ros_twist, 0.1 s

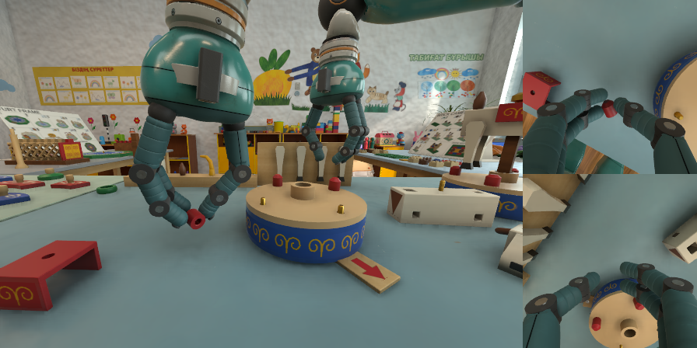R 530 -77 93, 0 1 -100, -65 -76 0, 22, tips 0 -20 145, 12 20 146, -12 19 146. L 351 99 56, 7 18 -98, 49 -86 -12, 8, tips 0 13 146, 12 -11 146, -12 -14 147. Base. Head 6 12. Camera 178 10 127, 97 11 -21, 11 -99 0

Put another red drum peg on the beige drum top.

right_twist: {linear: {x: 0.002, y: -0.005, z: 0.003}, angular: {x: 0.00, y: 0.00, z: 0.00}}
right_gripper: {position: 0.022}
right_thumb: {thumb_x: 0.000, thumb_y: 0.000, thumb_z: 0.000}
right_index: {index_x: 0.000, index_y: 0.000, index_z: 0.000}
right_middle: {middle_x: 0.000, middle_y: 0.000, middle_z: 0.000}
left_twist: {linear: {x: 0.014, y: 0.035, z: 0.017}, angular: {x: 0.44, y: -0.13, z: 1.63}}
left_gripper: {position: 0.006}
left_thumb: {thumb_x: 0.000, thumb_y: 0.000, thumb_z: 0.000}
left_index: {index_x: 0.000, index_y: 0.000, index_z: 0.000}
left_middle: {middle_x: 0.000, middle_y: 0.000, middle_z: 0.000}
cmd_vel: {linear: {x: 0.000, y: 0.000}, angular: {z: 0.00}}
head: {pan: 0.00, tilt: 0.00}
